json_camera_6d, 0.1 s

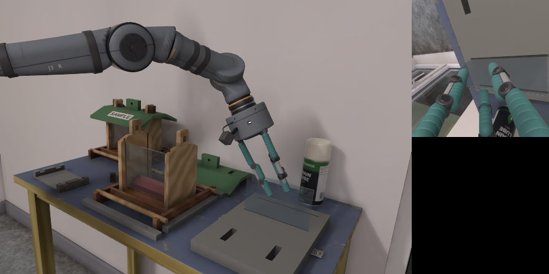R 174 116 736, 42 91 2, -90 41 17, 39. Base. Camera 385, 5 -97 -26
{"arm": {"position": [0.174, 0.116, 0.736], "rotation": [-0.144, 0.091, -0.985, -0.896, 0.411, 0.169], "gripper": 0.039}, "base": [0.000, 0.000, 0.000]}

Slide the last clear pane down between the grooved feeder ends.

{"arm": {"position": [0.174, 0.116, 0.736], "rotation": [-0.144, 0.091, -0.985, -0.896, 0.411, 0.169], "gripper": 0.000}, "base": [0.000, 0.000, 0.000]}
